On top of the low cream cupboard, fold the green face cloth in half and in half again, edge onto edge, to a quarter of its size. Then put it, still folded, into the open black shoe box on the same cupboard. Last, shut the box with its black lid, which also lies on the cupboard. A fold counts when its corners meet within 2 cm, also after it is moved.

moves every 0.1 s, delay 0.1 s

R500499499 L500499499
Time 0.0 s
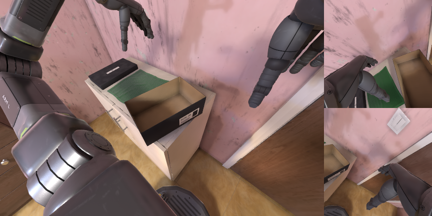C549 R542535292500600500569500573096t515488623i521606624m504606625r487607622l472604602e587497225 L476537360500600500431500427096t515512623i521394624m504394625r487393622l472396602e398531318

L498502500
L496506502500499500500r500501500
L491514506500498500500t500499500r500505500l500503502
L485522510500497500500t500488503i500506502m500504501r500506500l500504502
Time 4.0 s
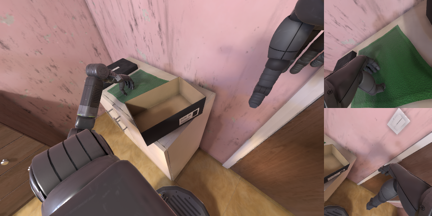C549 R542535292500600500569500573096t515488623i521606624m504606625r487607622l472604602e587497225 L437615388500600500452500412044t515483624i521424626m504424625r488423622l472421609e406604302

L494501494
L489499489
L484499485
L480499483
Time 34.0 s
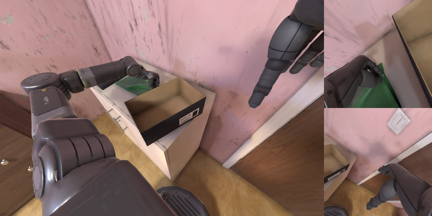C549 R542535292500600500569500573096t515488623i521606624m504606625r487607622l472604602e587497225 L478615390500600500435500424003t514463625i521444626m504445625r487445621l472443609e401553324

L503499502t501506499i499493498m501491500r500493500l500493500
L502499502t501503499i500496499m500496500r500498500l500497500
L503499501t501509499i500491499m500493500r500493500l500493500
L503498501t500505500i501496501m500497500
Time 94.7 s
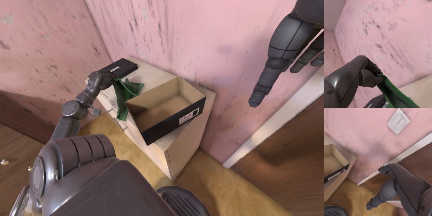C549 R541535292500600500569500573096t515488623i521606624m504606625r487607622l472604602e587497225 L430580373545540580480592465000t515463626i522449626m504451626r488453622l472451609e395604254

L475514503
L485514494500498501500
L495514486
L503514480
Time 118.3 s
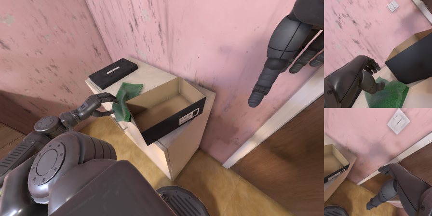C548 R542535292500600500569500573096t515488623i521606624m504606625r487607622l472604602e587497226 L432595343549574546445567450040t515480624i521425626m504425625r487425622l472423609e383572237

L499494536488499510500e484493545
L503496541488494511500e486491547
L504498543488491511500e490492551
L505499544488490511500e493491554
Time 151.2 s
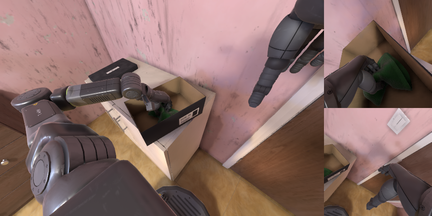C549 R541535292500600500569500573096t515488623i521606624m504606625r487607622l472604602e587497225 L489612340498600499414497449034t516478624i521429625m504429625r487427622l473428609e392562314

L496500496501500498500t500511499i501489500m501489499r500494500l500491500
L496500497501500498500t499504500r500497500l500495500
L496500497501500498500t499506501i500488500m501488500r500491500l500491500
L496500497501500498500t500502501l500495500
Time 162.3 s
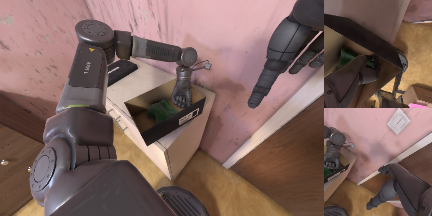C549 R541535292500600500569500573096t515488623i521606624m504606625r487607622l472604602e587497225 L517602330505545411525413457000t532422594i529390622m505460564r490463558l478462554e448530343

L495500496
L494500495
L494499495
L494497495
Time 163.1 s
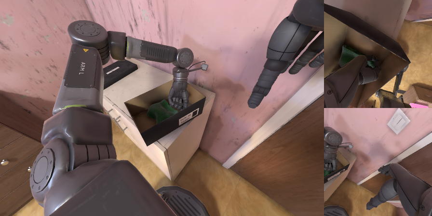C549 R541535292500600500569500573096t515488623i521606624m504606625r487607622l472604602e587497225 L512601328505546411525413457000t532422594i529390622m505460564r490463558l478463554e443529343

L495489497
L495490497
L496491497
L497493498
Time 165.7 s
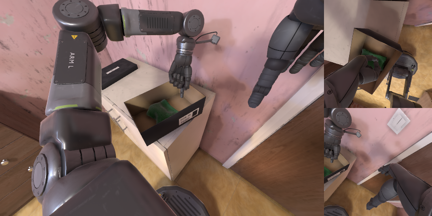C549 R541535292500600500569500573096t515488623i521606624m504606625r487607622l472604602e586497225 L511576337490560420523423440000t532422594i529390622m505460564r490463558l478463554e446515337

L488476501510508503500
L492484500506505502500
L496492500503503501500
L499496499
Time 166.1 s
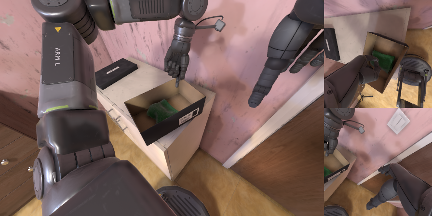C549 R541535292500600500569500573096t515488623i521606624m504606625r487607622l472604602e587497225 L507568338480569430519433428000t532422594i529390622m505460564r490463558l478463554e444511335

hold
hold
hold
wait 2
L500499498
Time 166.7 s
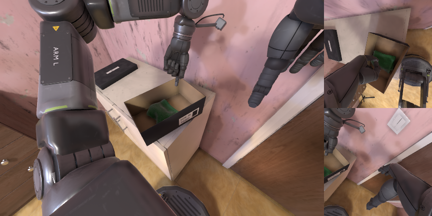C549 R541535292500600500569500573096t515488623i521606624m504606625r487607622l472604602e586497225 L506567338479569430518433428000t532422594i529390622m505460564r490463558l478463554e444511335

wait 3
Lt500501503m500500501
Lt499515516i498501501m500502512r500502504l500501501
Lt495541529i495503502m500490541r499501529l502506512
Lt489569529i493504502m499459557r497473558l500494540
Lt486574515m499435548r497440558l496460553
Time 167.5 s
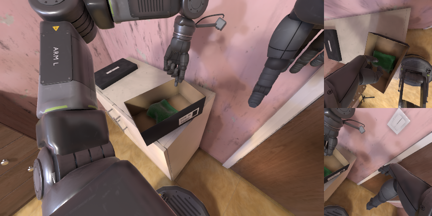C549 R541535292500600500569500573096t515488623i521606624m504606625r487607622l472604602e586497225 L506567338479569430518433428020t528457622i524392623m505452603r490465588l478469569e444511335

Lt487553502m499443523r498429534l493433537
Lt492528495m499469503l496441511
Lm500489499
Lm500496499l499488495
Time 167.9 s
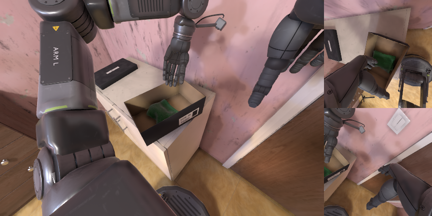C549 R541535292500600500569500573096t515488623i521606624m504606625r487607622l472604602e586497225 L506567338479569430518433428096t516511623i522394624m504396626r488395622l473402606e444511335

L499499499r500498499l499493497
L495499503502499500500
L490499508504499499500t500497501i499504502m500504500r500503500l499500500
L483498517507498498500m500504500r500504500l500502501
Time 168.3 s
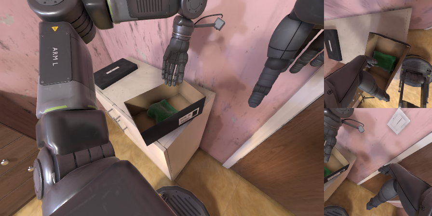C549 R541535292500600500569500573096t515488623i521606624m504606625r487607622l472604602e586497225 L505567340480571432519435427096t515512623i521394624m504395625r488394621l472396602e442511335

L476499525509497498500t500493501i500507501m500502500r500503500l500501501
L469499532512497498500i500504500m500505500r500505500l500501501e469513498
L464500536514496497500t500494500i500504499m500505500r500505500l500503502
L462499538515496496500t499495500i500503499m500505500r500505500l501507503
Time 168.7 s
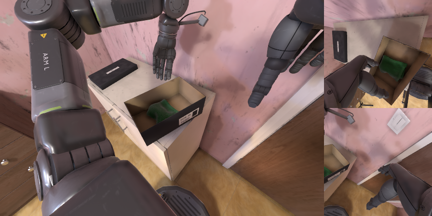C549 R541535292500600500569500573096t515488623i521606624m504606625r487607622l472604602e587497225 L493568353486581443520446418087t516504624i521404627m504401625r488400622l472399604e430516334

L462500538514496496500t499495500i500504498m500505500r500505500l501505502
L462501538514496497500t500495500i500501499m500505500r500505500l501507503
L461503537514496498500t500495500i500503500m500505500r500505500l500506503
L460505536513497498500t500495500i500505500m500505500r500505500
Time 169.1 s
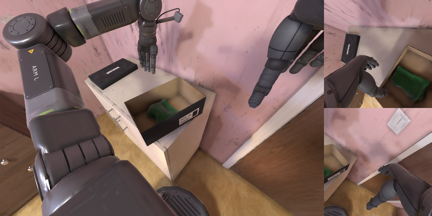C549 R542535292500600500569500573096t515488623i521606624m504606625r487607622l472604602e587497225 L478570370493591459523461411076t515498624i521407625m504406625r488406621l473407608e417524331

L460507535512498498500t500495500m500505500r500505500l500505502
L459510534511498499500t500496500i500504500m500505500r500505500
L458513533511498499500t500495500i500504500m500505500r500505500l500503500
L459513531510498499500t500499500i501500500m500501500r500504500
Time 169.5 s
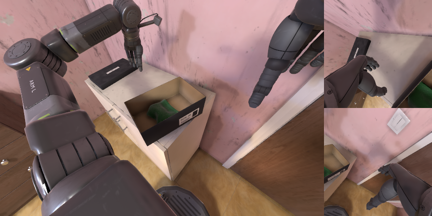C549 R542535292500600500569500573096t515488623i521606624m504606625r487607622l472604602e587497225 L462574385497596473525475406065t515493624i521413626m504412625r488412621l473412610e407536328

L459513532510499500500t500492500i500504500m500502500r500505500l500503500
L458514532510499500500t500498500i500502500m500502500r500502500l500501500
L458514532510499500500t500496500m500502500r500504500l500503500
L458514532510498499500t501486499i500508500m500506500
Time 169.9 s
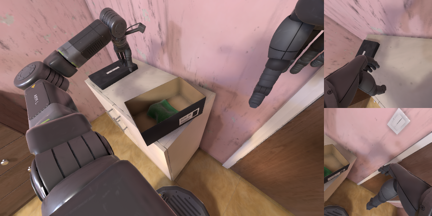C549 R542535292500600500569500573096t515488623i521606624m504606625r487607622l472604602e587497225 L445580399498599486526487404058t515489624i521416625m504415625r488416621l473415609e401550325

L458513533510498499500t500497500i500505500m500504500r500504500l500503500
L458514532509499499500m500505500e494518494
L459513532507499500500e497507496
L459514533505499500500
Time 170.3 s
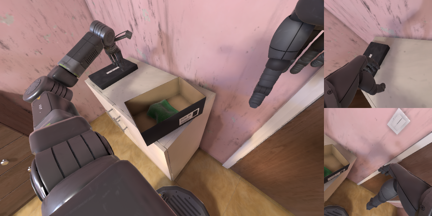C549 R542535292500600500569500573096t515488623i521606624m504606625r487607622l472604602e587497225 L428587412500600497528497404049t515485624i521421626m504420625r488420621l473418609e399557322

L460514533
L462514532502500500500
L463514531
L466514528
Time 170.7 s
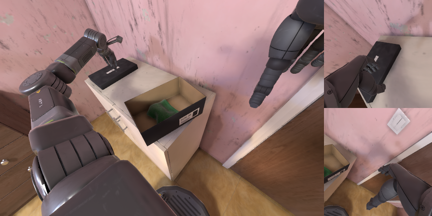C549 R542535291500600500569500573096t515488623i521606624m504606625r487607622l472604602e587497225 L412594426500600498528498404050t515485624i521421626m504420625r488420621l473418609e402549325

L471515524
L480515518
L489515512502499500500
L496512506
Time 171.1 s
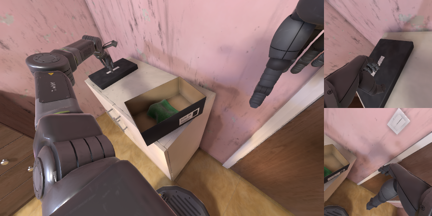C549 R542535291500600500569500573096t515488623i521606624m504606625r487607622l472604602e587497225 L403601434500600499528499404050t515485624i521421626m504420625r488420621l473418609e412542332

L499508501501500500500
L501503498
L501500498
hold
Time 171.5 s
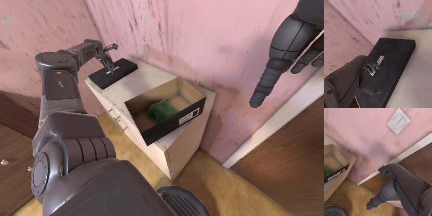C549 R542535291500600500569500573096t515488623i521606624m504606625r487607622l472604602e587497225 L402604435500600500528500404050t515485624i521421626m504420625r488420621l473418609e413543333

hold
hold
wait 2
L501497497
hold
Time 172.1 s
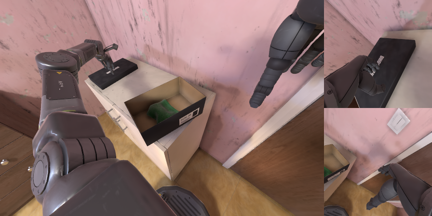C549 R542535291500600500569500573096t515488623i521606624m504606625r487607622l472604602e587497225 L403603435500600500528500404050t515485624i521421626m504420625r488420621l473418609e413543333

hold
hold
L501500497
L501503498
L501506498
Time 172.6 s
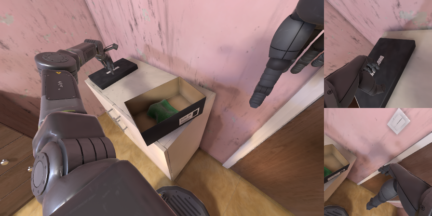C549 R542535291500600500569500573096t515488623i521606624m504606625r487607622l472604602e587497225 L403604434500600500528500404050t515485624i521421626m504420625r488420621l473418609e413543333

L501507499
L501507499
L501506498
L501504497
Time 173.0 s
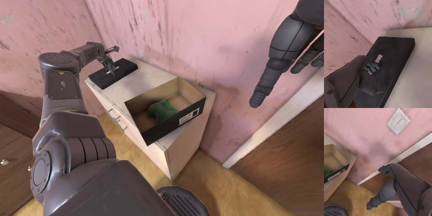C549 R542535291500600500569500573096t515488623i521606624m504606625r487607622l472604602e587497225 L403607435500600500528500404050t515485624i521421626m504420625r488420621l473418609e414544334

L501502497
hold
L500501498
Lm499500500
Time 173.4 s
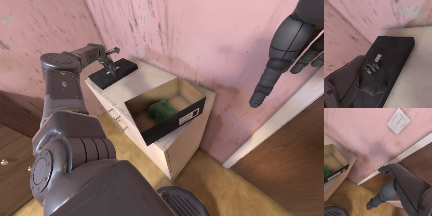C549 R542535292500600500569500573096t515488623i521606624m504606625r487607622l472604602e587497225 L403608435500600500528500404050t515485624i521421625m504421625r488420621l473418609e414545334

Li500499500
hold
L501501495
L503501492t500501500
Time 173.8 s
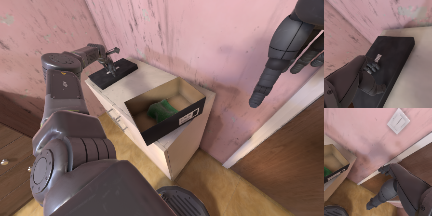C549 R542535292500600500569500573096t515488623i521606624m504606625r487607622l472604602e587497225 L403608435500600500528500404049t515485624i521421625m504421625r488420621l473418609e414545334

L506501486
L510501479i501500500
L515502472499500500500
L520502468t501503500m501501500
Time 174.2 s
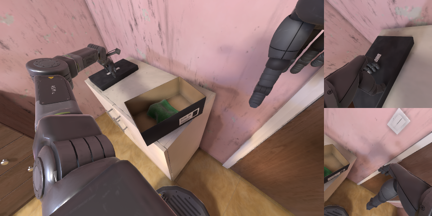C549 R542535292500600500569500573096t515488623i521606624m504606625r487607622l472604602e587497225 L407608428500600500528500404048t514483624i521420625m503420625r488420621l473418609e404548327

L522502466i500501500e475554472
L522501465t501505501
L520501465t501505501
L520501466t501506501i500501500
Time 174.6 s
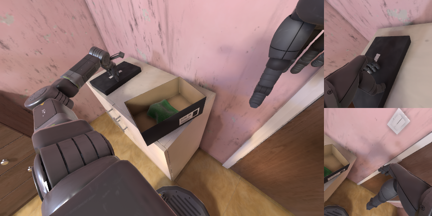C549 R542535292500600500569500573096t515488623i521606624m504606625r487607622l472604602e587497225 L415608416500600500528500404049t515484624i521420625m504421625r488420621l473418609e396567317

L519501465
L519501465500500500500
L520501466
L521501466e494514484
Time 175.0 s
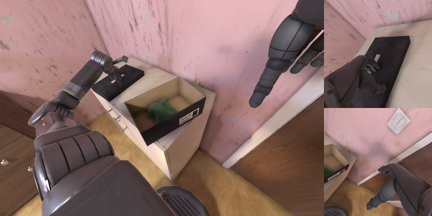C549 R542535292500600500569500573096t515488623i521606624m504606625r487607622l472604602e587497225 L423608403500600501528501404051t515487625i521421625m504421625r488420621l473418609e394576310

L521501466e495512485
L520501466e496511486
L520501466e497511487
L520501466t500502499e497509488
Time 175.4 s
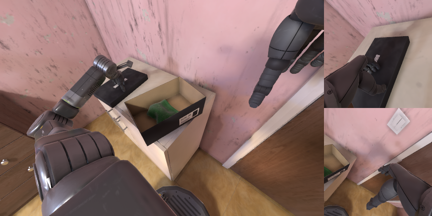C549 R542535292500600500569500573096t515488623i521606624m504606625r487607622l472604602e587497225 L431608390500600501528501404051t515487625i521421625m504421625r488420621l473418609e392581305

L521501466
L519501468t500502500
L516500473
L513498477t500501500i499500500m500499500
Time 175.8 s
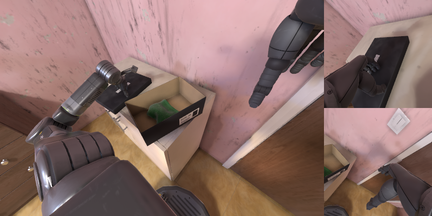C549 R542535292500600500569500573096t515488623i521606624m504606625r487607622l472604602e587497225 L438608378500600501528501404051t515487624i521421625m504421625r488420621l473418609e391584301

L507494483t500504500i500497500m500497500r500497500l500497500
L501487487t500503500
L497480490t500505500i500494500m500494500r500494500l500494500
L495477492i500495500m500495500r500495500l501498500
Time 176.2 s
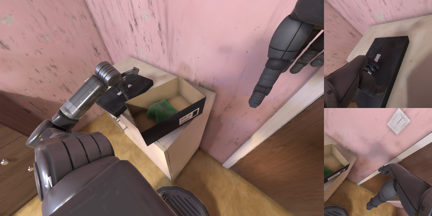C549 R542535292500600500569500573096t515488623i521606624m504606625r487607622l472604602e587497225 L439604372500600500528500404058t515490624i521418625m504418625r488417621l472414610e391585299

L495479493l500497500
L496484494
L498490497
L499495499
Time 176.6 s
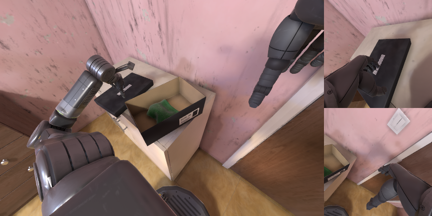C549 R542535292500600500569500573096t515488623i521606624m504606625r487607622l472604602e587497225 L437598370500600500528500404064t515493624i521414625m504414625r488413621l472411609e391585300

L500497499
hold
L501499499
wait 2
L501499500
L501500501
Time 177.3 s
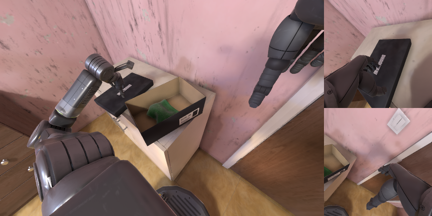C549 R542535292500600500569500573096t515488623i521606624m504606625r487607622l472604602e587497225 L437598370500600500528500404064t515493624i521414625m504414625r488413621l472411609e391585300

hold
hold
hold
L498498498502501500500
L495498495504503500500e496506486
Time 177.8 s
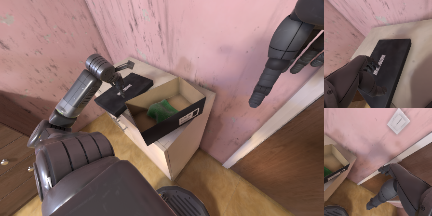C549 R542535292500600500569500573096t515488623i521606624m504606625r487607622l472604602e587497225 L437598371500600500528500404064t515493624i521414625m504414625r488413621l472411609e391585299

L490498491507505500500
L486497488511507500500
L483497485514509499500
L480497483516510499500
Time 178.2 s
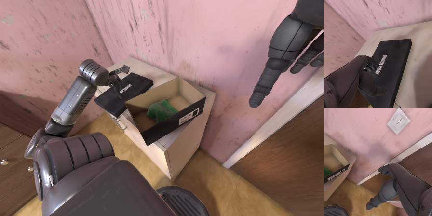C549 R542535292500600500569500573096t515488623i521606624m504606625r487607622l472604602e587497225 L432597368501599512521512403064t515493624i521414625m504414625r488413621l472411609e390593286

L478497482517510500500
L478496483517510500500
L479497483516511500500
L479498483516511500500
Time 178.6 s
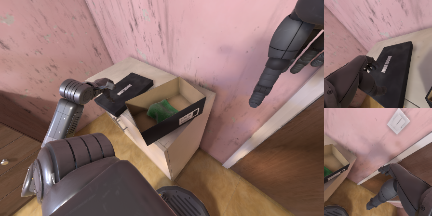C549 R542535292500600500569500573096t515488623i521606624m504606625r487607622l472604602e587497225 L424596362505594534507534406064t515493624i521414625m504414625r488413621l472411609e394603262

L478498483517511500500
L479497484517511500500
L478497484517511500500
L478498484517511500500
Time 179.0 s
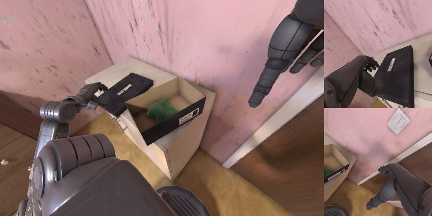C548 R541535292500600500569500573096t515488623i521606624m504606625r487607622l472604602e587497226 L415595356512584553493554416064t515493624i521414625m504414625r488413621l472411609e400605241

L477499484517510499500
L479499485517510499500
L482502487517509498500
L487506489517509497500
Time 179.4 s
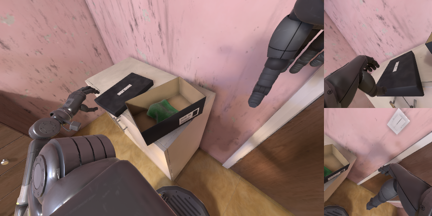C548 R541535292500600500569500573096t515488623i521606624m504606625r487607622l472604602e587497226 L406594350521569569483572433064t515493624i521414625m504414625r488413621l472411609e408608232

L491512492517509495500
L494516493518508494500
L496518494517507493500
L497519495517507492500
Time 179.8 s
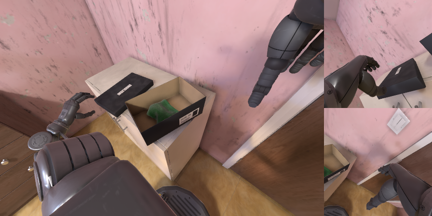C548 R541535292500600500569500573096t515488623i521606624m504606625r487607622l472604602e587497226 L402599347534549581483587454064t515493624i521414625m504414625r488413621l472411609e422621240

L497520496517507492500e518516524
L497521496517507492500
L497520496516507493500
L498520497516507493500
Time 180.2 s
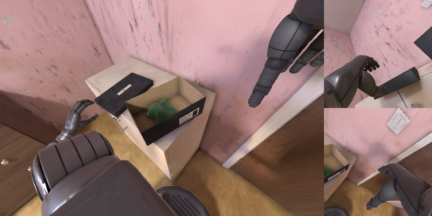C548 R541535292500600500569500573096t515488623i521606624m504606625r487607622l472604602e587497226 L401607345546524586491597478064t515493624i521414625m504414625r488413621l472411609e429627250

L500519500516507493500
L502517504514506493500
L505513507511506494500
L507510509509505495500
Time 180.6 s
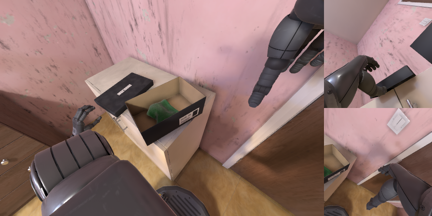C549 R541535292500600500569500573096t515488623i521606624m504606625r487607622l472604602e587497225 L401613346555500584500600499064t515493624i521414625m504414625r488413621l472411609e430629261

L507506509506504496500
L506503508503503498500
L504500504501502499500
L502500501
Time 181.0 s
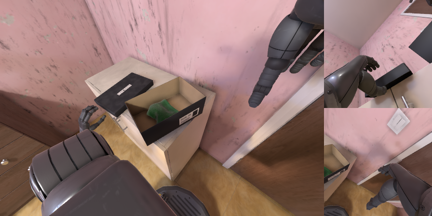C549 R541535292500600500569500573096t515488623i521606624m504606625r487607622l472604602e587497225 L403616349559491580505600507064t515493624i521414625m504414625r488413621l472411609e430629267

hold
hold
hold
L503499502
L505499505
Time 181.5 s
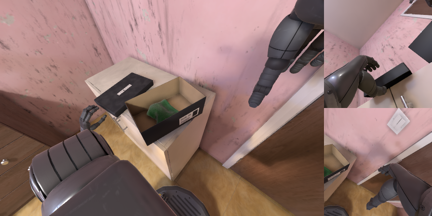C549 R541535292500600500569500573096t515488623i521606624m504606625r487607622l472604602e587497225 L403616349559491580506600507064t515493624i521414625m504414625r488413621l472411609e430629267

L508499510
L510499514t500499500i500501500r500501500l500501500
L512499516
L512500515
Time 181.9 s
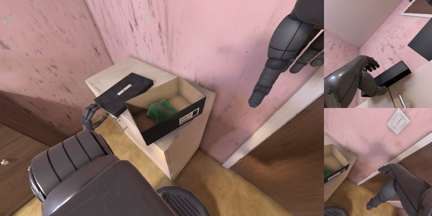C549 R541535292500600500569500573096t515488623i521606624m504606625r487607622l472604602e587497225 L406616353559491580506600507063t515492624i521414625m504414625r488414621l472412610e432630270

L509500511
L506499507
L503499504
hold
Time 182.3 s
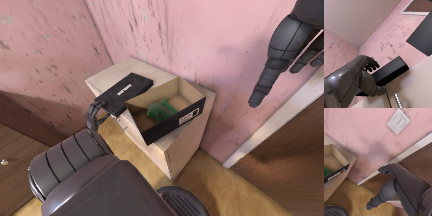C549 R541535292500600500569500573096t515488623i521606624m504606625r487607622l472604602e587497225 L410616358559491580506600507062t515492624i521415625m504414625r488414621l472412609e433630272

L501499500
Lt500496500i500503500m500503500r500503500l500502500
Lt500491500i500509500m500508500r500508500l500508500
Lt500487500i500512500m500512500r500512500l500511500
Lt500499500i500501500m500501500r500506500l500505500
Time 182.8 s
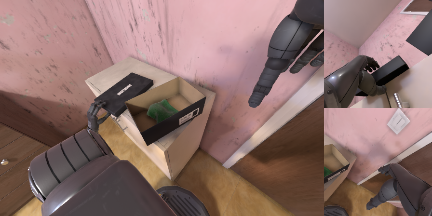C549 R541535292500600500569500573096t515488623i521606624m504606625r487607622l472604602e587497225 L410616358559491580506600507052t515487624i521420625m504419625r488419622l472418610e433630272

Lt500492500i500503500m500501500r500505500l500504500
Lt500501500i500502500m500502500l500501500
Lt500497500i500505500r500503500l500504500
Lt500498500m500505500
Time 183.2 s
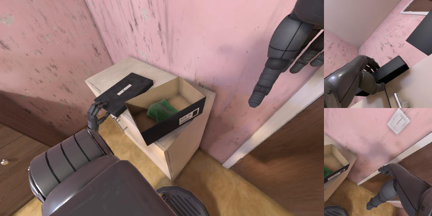C549 R541535292500600500569500573096t515488623i521606624m504606625r487607622l472604602e587497225 L410616358559491580506600507042t515481624i521425625m504423625r488426622l472423609e433630272

Lt500494500i500503500m500501500
Lt501483496i500508498m500503499
Lt500497500i500503500m500504500r500503500l500503500
Lt500498500i500504500r500505500l500504500
